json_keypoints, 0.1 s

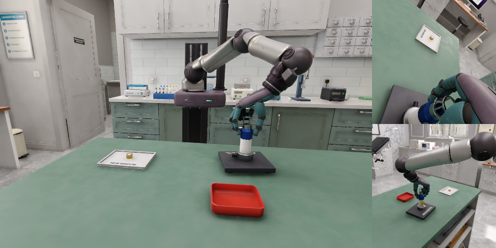R 607 211 956, 0 0 -100, -20 -98 0, 34, tips 15 23 125, 24 71 125, 6 72 125, -10 40 66, -22 39 59. Camera 1222 89 1131, -96 -11 -25, -11 99 1
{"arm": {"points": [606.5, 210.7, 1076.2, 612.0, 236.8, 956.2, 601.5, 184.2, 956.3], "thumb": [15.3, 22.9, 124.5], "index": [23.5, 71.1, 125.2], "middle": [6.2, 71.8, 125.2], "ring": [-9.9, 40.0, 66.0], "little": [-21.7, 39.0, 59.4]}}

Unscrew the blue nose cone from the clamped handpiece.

{"arm": {"points": [606.6, 210.8, 1076.2, 610.3, 227.9, 956.2, 603.4, 193.2, 956.3], "thumb": [15.8, 32.7, 122.8], "index": [23.2, 65.5, 124.9], "middle": [6.2, 66.8, 124.1], "ring": [-10.0, 40.0, 64.6], "little": [-21.1, 39.0, 58.4]}}
